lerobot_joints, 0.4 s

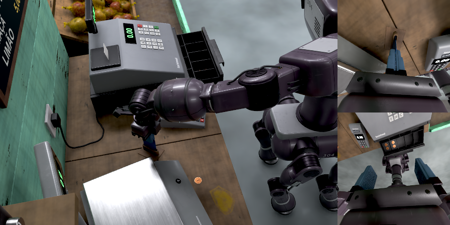R joints 111 44 -62 78 -77 110 -118, 643 -65 404, 0 -1 -100, 0 -100 1, 94. L joints 93 50 -97 52 109 -71 -16, 788 324 66, 2 -1 -100, -56 -83 0, 0. Torso joints 219. Camera 671 1052 1007, 3 -66 -75, -100 4 -8
{"right_j1.pos": 111.5, "right_j2.pos": 44.2, "right_j3.pos": -61.5, "right_j4.pos": 77.6, "right_j5.pos": -76.7, "right_j6.pos": 110.5, "right_j7.pos": -118.0, "right_grip.pos": 100, "left_j1.pos": 93.3, "left_j2.pos": 50.0, "left_j3.pos": -96.6, "left_j4.pos": 51.9, "left_j5.pos": 108.6, "left_j6.pos": -71.4, "left_j7.pos": -15.7, "left_grip.pos": 0, "t1.pos": 218.7}

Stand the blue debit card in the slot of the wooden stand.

{"right_j1.pos": 111.7, "right_j2.pos": 44.1, "right_j3.pos": -61.5, "right_j4.pos": 77.5, "right_j5.pos": -76.7, "right_j6.pos": 110.6, "right_j7.pos": -118.0, "right_grip.pos": 100, "left_j1.pos": 93.1, "left_j2.pos": 49.8, "left_j3.pos": -96.5, "left_j4.pos": 51.4, "left_j5.pos": 108.9, "left_j6.pos": -71.8, "left_j7.pos": -16.2, "left_grip.pos": 38, "t1.pos": 218.0}
